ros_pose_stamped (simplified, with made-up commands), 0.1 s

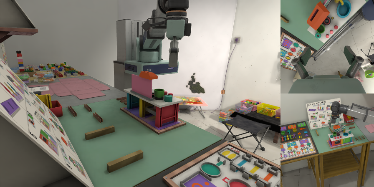R 658 -356 204, 0 0 -100, -71 70 0, 96. Camera 1064 -766 269, -79 54 -28, 56 83 1
pose: {position: {x: 0.6575, y: -0.3560, z: 0.2042}, orientation: {x: -0.384, y: 0.923, z: 0.001, w: 0.000}}
gripper: {position: 0.0959}

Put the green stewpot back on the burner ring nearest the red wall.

finished: true
